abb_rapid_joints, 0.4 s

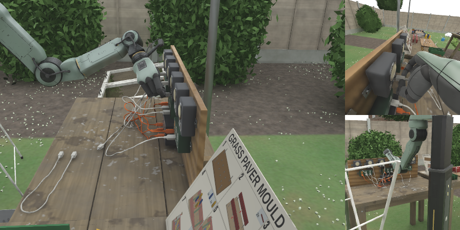R joints 29 33 84 -45 -91 97, 600 -473 216, 36 -37 -86, -62 -78 8, 2, tips 23 40 129, 24 69 131, 8 54 76, -14 52 67. Torso joints 659. Base. Camera -85 -1376 613, 58 72 -38, 79 -62 3
MoveAbsJ [29.4,33.0,83.7,-45.4,-91.1,97.0], vmax, fine, tool0;
g_MoveTo 2.2;
Set_thumb [22.9,40.2,128.7];
Set_index [24.3,68.9,131.3];
Set_middle [8.1,54.1,75.6];
Set_ring [-13.5,51.5,67.4];
Set_torso [658.8];
Set_base [0.0,0.0,0.0];

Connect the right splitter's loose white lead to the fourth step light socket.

MoveAbsJ [29.2,34.1,81.6,-45.7,-90.9,98.1], vmax, fine, tool0;
g_MoveTo 0.6;
Set_thumb [26.9,65.5,114.1];
Set_index [29.4,45.0,114.3];
Set_middle [8.1,54.0,74.8];
Set_ring [-13.5,51.5,67.5];
Set_base [0.3,0.0,0.0];
